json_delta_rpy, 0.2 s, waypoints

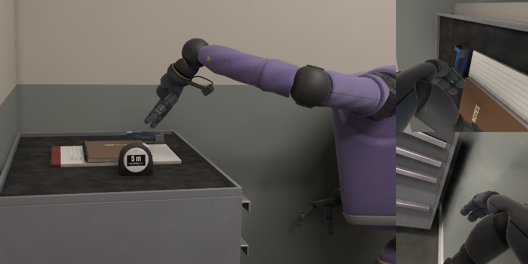R 320 9 643, 7 41 -91, 93 31 21, 83, tips 17 -11 104, 26 92 107, 7 92 107. L 548 610 1048, 34 59 -74, -62 73 29, 66, tips 17 1 106, 26 -81 107, 7 -81 107. Camera -303 1782 1259, 51 -84 -16, -85 -52 2

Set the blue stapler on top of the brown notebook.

{"right": {"position": {"x": -0.2, "y": 0.1, "z": 0.4}, "rotation": {"roll": -0.6, "pitch": 0.1, "yaw": 0.0}}, "left": {"position": {"x": 20.0, "y": -22.9, "z": 5.0}, "rotation": {"roll": -27.3, "pitch": -0.5, "yaw": 16.8}, "thumb": {"thumb_x": 0.2, "thumb_y": 0.5, "thumb_z": 0.1}, "index": {"index_x": 0.0, "index_y": 0.1, "index_z": 0.0}, "middle": {"middle_x": 0.0, "middle_y": 0.2, "middle_z": 0.1}}}
